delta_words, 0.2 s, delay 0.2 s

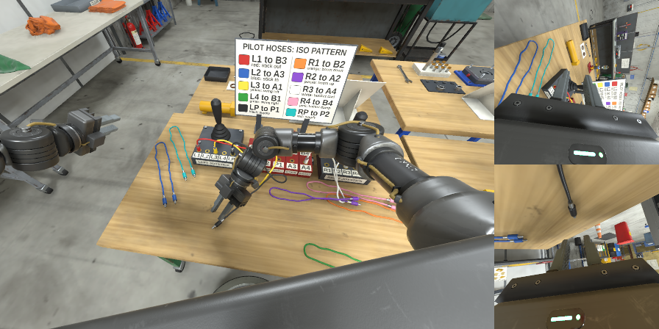R -96 609 258, -53 68 -50, 70 2 -72, 27. L -402 388 447, 19 44 88, 51 -81 29, 27. Base. Head -10 53. Camera 693, 0 80 60, 100 0 0

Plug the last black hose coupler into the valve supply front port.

R down 23 near 3 tipnear 2 L right 0 B500500500
